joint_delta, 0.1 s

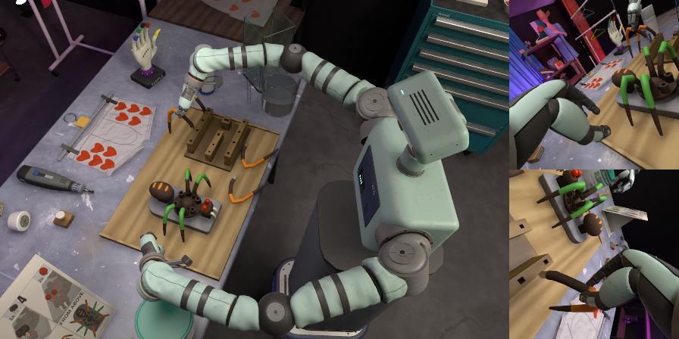R joints 74 61 -72 55 142 -64 -66, 631 -346 1144, 35 -11 -93, 29 96 0, 3, tips 12 28 105, 13 49 106, 5 37 56. L joints 72 38 -62 45 145 -62 -29, 637 122 1125, -5 -39 -92, -63 73 -28, 12, tips 13 -22 104, 13 -57 106, 6 -37 62. Torso joints 401. Base. Camera 401 546 2173, -2 -55 -83, -100 -3 5

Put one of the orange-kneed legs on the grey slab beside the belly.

R538481498537493489518497t501508498i502492498m500500499 L502501500501500499502501t500500500i500500500m500500500 T498 B500500500
